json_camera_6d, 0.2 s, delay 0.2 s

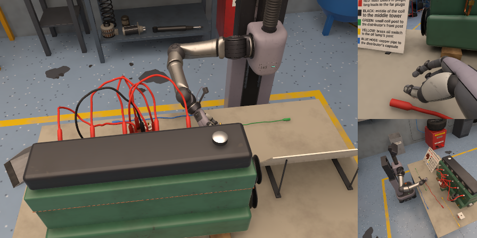R 168 36 1395, 79 43 45, 1 72 -70, 3, tips 17 32 104, 18 67 105, 5 29 64, -11 66 102. Base. Camera 1102, -4 -69 -72
{"arm": {"position": [0.168, 0.036, 1.395], "rotation": [0.618, -0.551, -0.561, 0.009, 0.718, -0.696], "gripper": 0.003, "thumb": [0.017, 0.032, 0.104], "index": [0.018, 0.067, 0.105], "middle": [0.005, 0.029, 0.064], "ring": [-0.011, 0.066, 0.102]}, "base": [0.000, 0.000, 0.000]}

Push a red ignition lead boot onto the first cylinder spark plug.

{"arm": {"position": [0.164, 0.043, 1.398], "rotation": [0.864, -0.356, -0.357, 0.010, 0.720, -0.694], "gripper": 0.003, "thumb": [0.017, 0.033, 0.104], "index": [0.018, 0.067, 0.105], "middle": [0.005, 0.029, 0.064], "ring": [-0.011, 0.065, 0.102]}, "base": [0.000, 0.000, 0.000]}
